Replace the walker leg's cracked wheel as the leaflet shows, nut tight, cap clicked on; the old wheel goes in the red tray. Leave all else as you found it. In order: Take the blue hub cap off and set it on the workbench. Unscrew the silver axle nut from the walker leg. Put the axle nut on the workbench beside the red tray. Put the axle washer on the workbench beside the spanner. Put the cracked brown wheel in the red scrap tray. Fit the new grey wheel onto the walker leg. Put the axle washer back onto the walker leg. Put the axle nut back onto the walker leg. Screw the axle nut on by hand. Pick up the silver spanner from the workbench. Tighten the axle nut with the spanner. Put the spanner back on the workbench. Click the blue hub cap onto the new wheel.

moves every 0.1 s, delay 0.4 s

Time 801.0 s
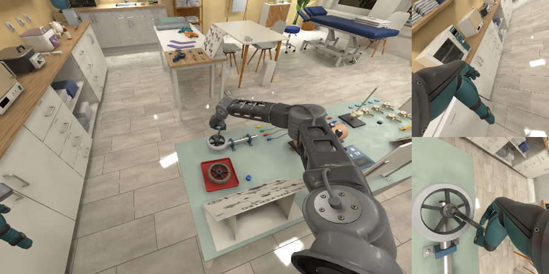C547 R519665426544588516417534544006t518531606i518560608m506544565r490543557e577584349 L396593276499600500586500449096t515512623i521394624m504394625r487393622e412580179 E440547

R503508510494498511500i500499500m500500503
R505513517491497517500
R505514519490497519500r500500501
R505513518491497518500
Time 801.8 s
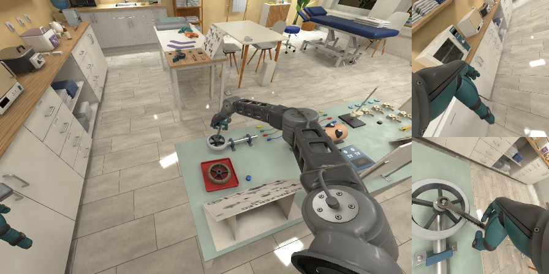C547 R520671432522597504409519536014t518526607i517568607m506544574r490540566e569592349 L396593276499600500586500449096t515512623i521394624m504394625r487393622e412580179 E440547

R529498491499506498500
R526495487499513497500t500495500i500504500
R523493483498518496500t500497500i500503500
R521493481497520496500t500496500i500505499m500500501
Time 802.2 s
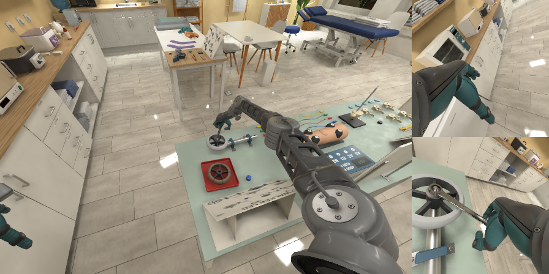C547 R525674435507600497406507533016t517526607i517569608m506544574r490540566e567596348 L396593276499600500586500449096t515512623i521394624m504394625r487393622e412580179 E440547

R518493479497521496500t499497500
R517494477498521497500t499495501i499504499m500499500
R516495475499522498500i499502500
R515498473499522499500t499496503i499503504
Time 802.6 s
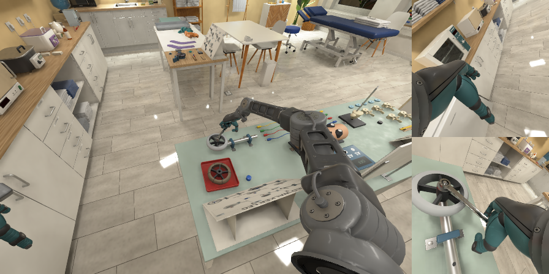C547 R536671429510599494414512550024t517520607i516576608m506544574r490540566e585583346 L396593276499600500586500449096t515512623i521394624m504394625r487393622e413580179 E440547

R512499472499522499500t499497504i499501505
R510500472499521499500t500497504i500498504
R506501480500514500500t500498502i500495502
R503502489i501493501
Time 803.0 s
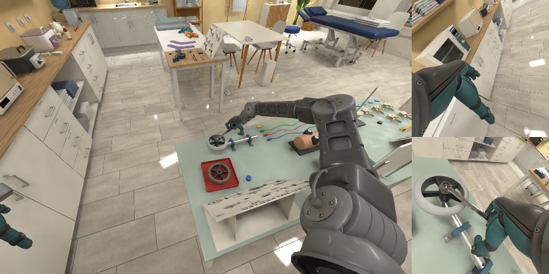C547 R542669420511599489434515574033t516515608i515584609m506543575r490540566e593568343 L396593276499600500586500449096t515512623i521394624m504394625r487393622e412580179 E440547

Ri501491500
Ri501490500
Ri501490499m500501500
Ri501490499
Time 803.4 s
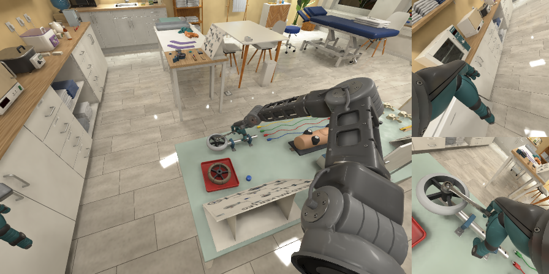C547 R544668412507599487453515587038t515512612i514588614m506543574r490540566e594559342 L396593276499600500586500449096t515512623i521394624m504394625r487393622e413580179 E440547

R501502496499501500500t500499502i501493502m500501500e502501499
R502502489499507500500t500498503i501494503e503497498
R503502479500514499500e503488496
R502502472500519499500e504487495
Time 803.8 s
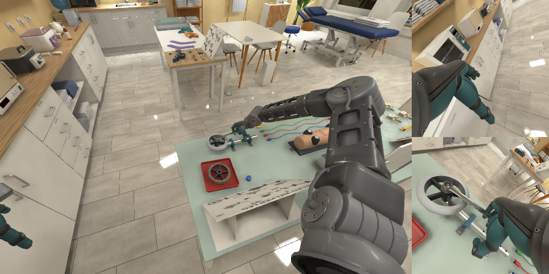C547 R544668412507599486453515587037t515512612i515584613m506543574r490540566e594559342 L396593276499600500586500449096t515512623i521394624m504394625r487393622e413580179 E440547

R499502469500523500500
R496502468501525500500i500493501
R493502467502525500500
R490504467503525500500i500492500
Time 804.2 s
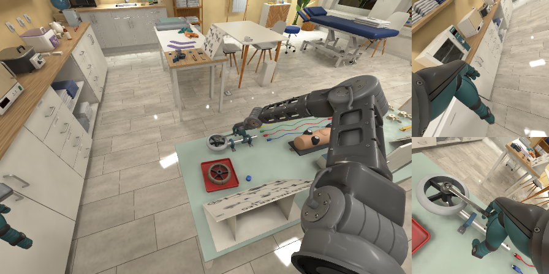C547 R545668407506599485465516592039t515510615i515585616m506544574r490540566e596556340 L396593276499600500586500449096t515512623i521394624m504394625r487393622e412580178 E440547

R487505468505525499500
R484505469507525499500i501490499
R481505470508525498500
R483504475506520498500i501489499
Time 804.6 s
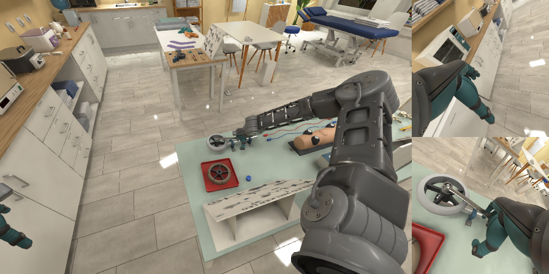C547 R543668396500599486500514599040t515510615i515586617m506544574r490540566e597555339 L396593276499600500586500449096t515512623i521394624m504394625r487393622e412580178 E440547

R488503483503510499500
Ri501488499
Rm500499500
Ri501487498
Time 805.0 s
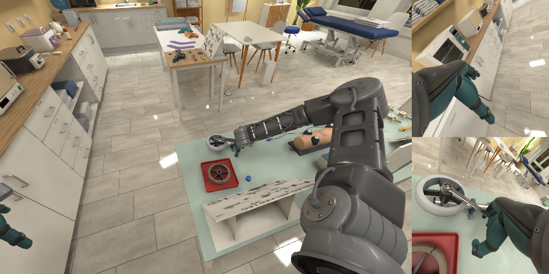C547 R537669387499600496535504594040t515510615i515587616m506544574r490540566e595563342 L396593276499600500586500449096t515512623i521394624m504394625r487393622e412580178 E440547

R495503492500500501500
R493503491501501501500
R492503490501502500500i501488499
R491503489501502500500
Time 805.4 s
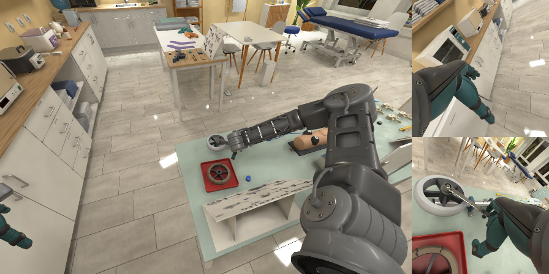C547 R536669385500600497540503592040t515510615i515586616m506543574r490540566e595564342 L396593276499600500586500449096t515512623i521394624m504394625r487393622e412580178 E440547

R491503490501503500500m500501500
R491502490501503501500
R490503489501503501500
R490503489501503500500i501487499
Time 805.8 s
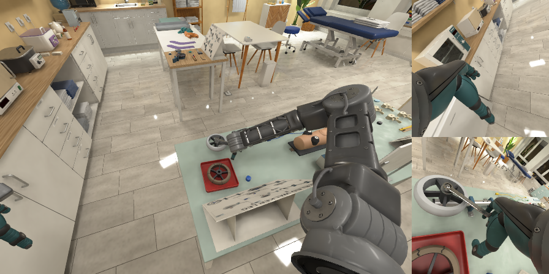C547 R536669385500600498543502590039t515510615i515585615m506543574r490540566e594566342 L396593276500600500586500449096t515512623i521394624m504394625r487393622e412580178 E440547

R490503490501503500500
R490502491500503501500
R490502490500502501500m500500501
R490503490500502501500
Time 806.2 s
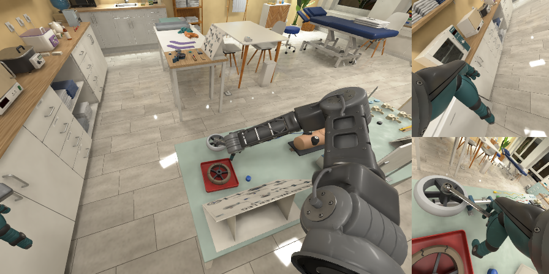C547 R534669383500600499548501588039t515510615i515585615m506544574r490540566e593568343 L396593276500600500586500449096t515512623i521394624m504394625r487393622e412580178 E440547

R489503490501503500500i502487500
R489502490501503500500
R489502490500503501500i502486499
R489502491500502501500m499500500
